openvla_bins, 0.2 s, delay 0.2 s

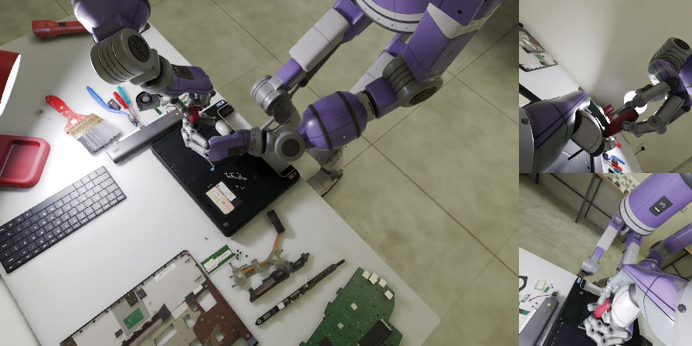R -144 -138 772, -8 48 87, 85 -42 31, 9, tips 5 35 121, 23 54 122, 8 64 124, -10 43 55. L -152 -112 812, -80 -56 24, 60 -67 45, 10, tips 16 -30 124, 21 -54 125, 4 -55 125, -9 -35 99. Base. Camera 788, 8 -45 -89

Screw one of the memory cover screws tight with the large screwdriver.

128 128 128 128 129 129 0 125 129 129 127 120 125 128 127 130 128 128 128 128 128 128 128 128 128 27 128 128 128 128 128 128 128 128 128 127 130 128 128 128 128
